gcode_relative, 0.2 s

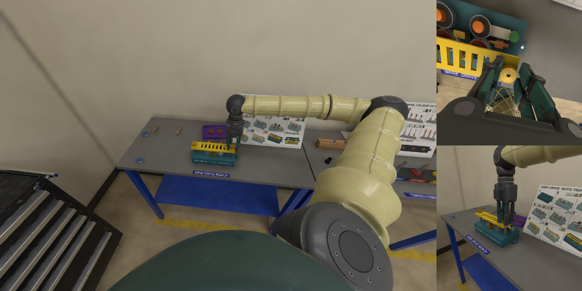R 542 -437 132, -1 0 -100, -70 -71 0, 29. Base. Head -35 45. Camera 117 -48 702, 58 -40 -71, -57 -82 0

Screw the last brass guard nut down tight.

G91 G1 X0.2 Y0.1 Z0.0 A0.1 B0.0 C0.1 S16.9
